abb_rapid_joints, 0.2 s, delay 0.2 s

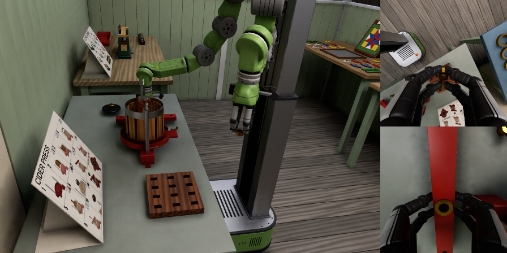R joints -5 9 13 59 150 98 64, 502 -161 35, 0 0 -100, -2 100 0, 33, tips 18 -24 146, 18 25 146, -18 25 146, -18 -24 146. L joints 62 -27 94 50 110 160 -75, 259 534 344, 0 -1 -100, 53 85 -1, 0, tips 18 7 147, 18 -8 147, -18 -8 146, -18 7 146. Torso joints 829. Base. Camera 578 1257 765, -19 -85 -48, -98 19 6
T_ROB_R: MoveAbsJ [-5.0,9.1,13.4,59.1,150.1,97.8,64.1], vmax, fine, tool0;
T_ROB_R: g_MoveTo 33.4;
T_ROB_R: Set_thumb [18.4,-24.0,145.9];
T_ROB_R: Set_index [18.4,25.4,145.9];
T_ROB_R: Set_middle [-18.4,25.1,145.9];
T_ROB_R: Set_ring [-18.4,-24.3,145.9];
T_ROB_L: MoveAbsJ [62.4,-27.2,93.6,50.4,109.6,160.1,-74.9], vmax, fine, tool0;
T_ROB_L: g_MoveTo 0.0;
T_ROB_L: Set_thumb [18.3,6.6,146.5];
T_ROB_L: Set_index [18.4,-8.3,146.9];
T_ROB_L: Set_middle [-18.4,-7.9,145.7];
T_ROB_L: Set_ring [-18.4,7.2,145.8];
Set_torso [828.9];
Set_base [0.0,0.0,0.0];

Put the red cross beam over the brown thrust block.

T_ROB_R: MoveAbsJ [-5.0,8.5,26.9,62.9,138.0,121.7,36.2], vmax, fine, tool0;
T_ROB_R: g_MoveTo 18.4;
T_ROB_R: Set_thumb [18.4,3.0,134.3];
T_ROB_R: Set_index [18.4,-12.9,127.3];
T_ROB_R: Set_middle [-18.4,-13.2,127.3];
T_ROB_R: Set_ring [-18.4,13.7,127.3];
T_ROB_L: MoveAbsJ [62.4,-27.2,93.4,50.5,109.6,160.0,-74.9], vmax, fine, tool0;
T_ROB_L: Set_thumb [18.3,-11.0,137.7];
T_ROB_L: Set_index [18.4,17.6,132.0];
T_ROB_L: Set_middle [-18.4,14.8,133.6];
T_ROB_L: Set_ring [-18.4,-14.2,134.3];
Set_base [-0.1,0.1,0.0];
